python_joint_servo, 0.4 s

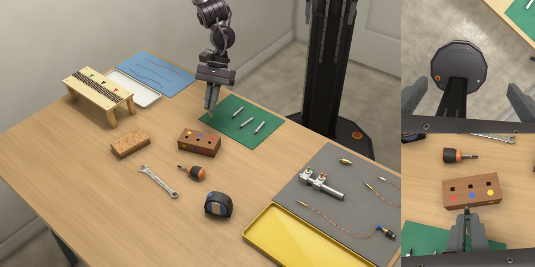R joints 95 81 -124 113 -32 -33 125, 503 -398 907, 57 -15 -81, -29 -96 -3, 7. L joints 138 2 -108 118 -51 34 -149, 302 -60 1090, 0 0 -100, 0 -100 0, 110. Torso joints 779. Camera 1491 -194 1755, -70 -17 -69, -16 98 -8
right.servo_j([1.654, 1.416, -2.159, 1.969, -0.560, -0.578, 2.178])
right.gripper.move(0.007)
left.servo_j([2.414, 0.028, -1.890, 2.066, -0.887, 0.602, -2.598])
left.gripper.move(0.110)
torso.move(0.779)

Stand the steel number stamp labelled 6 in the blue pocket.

right.servo_j([1.422, 1.386, -2.152, 1.888, 0.059, -0.677, 1.800])
right.gripper.move(0.000)
left.servo_j([2.415, 0.029, -1.890, 2.066, -0.888, 0.604, -2.599])
